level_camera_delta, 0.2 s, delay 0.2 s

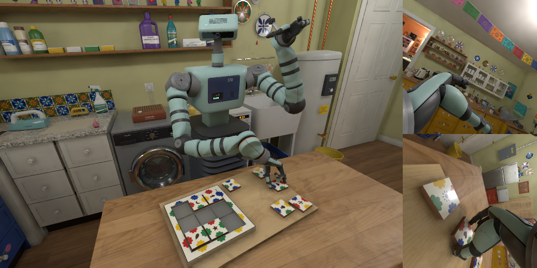R 267 461 562, 18 89 -41, 92 0 40, 36, tips 13 6 105, 13 73 106, 5 36 62. L 256 -61 640, -74 10 -66, -61 30 73, 81, tips 13 10 103, 18 -89 104, 3 -89 105. Camera 487, -2 40 92, 100 5 0

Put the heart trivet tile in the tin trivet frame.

R500500500500500500480t500514499i501486499m500500497
